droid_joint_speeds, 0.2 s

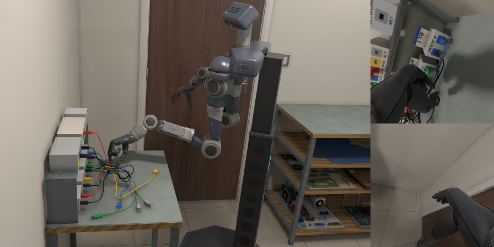R joints 27 5 -3 128 14 -98 -17, 390 -279 133, 0 0 -100, 100 0 0, 96, tips 15 -12 123, 21 106 124, 4 106 125, -13 107 122, -28 104 102. L joints -18 6 33 99 -32 -57 0, 481 393 46, 1 49 -87, -94 -29 -17, 8, tips 15 -30 124, 15 -63 125, 6 -43 74, -10 -40 66, -21 -39 59. Torso joints 662. Base. Camera -224 1760 834, 26 -90 -36, -95 -30 8

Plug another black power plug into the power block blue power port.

[0.00, 0.00, 0.00, 0.00, 0.00, 0.00, 0.00, 0.00, 0.000, 0.000, 0.000, 0.000, 0.000, 0.000, 0.000, 0.000, 0.000, 0.000, 0.000, 0.000, 0.000, 0.000, 0.000, -0.19, -0.29, -0.18, -0.18, -0.77, 0.38, 0.58, 0.91, 0.000, 0.000, 0.000, 0.000, 0.000, 0.000, 0.000, 0.000, 0.000, 0.000, 0.000, 0.000, 0.000, 0.000, 0.000, 0.000, 0.000, 0.000, 0.00]
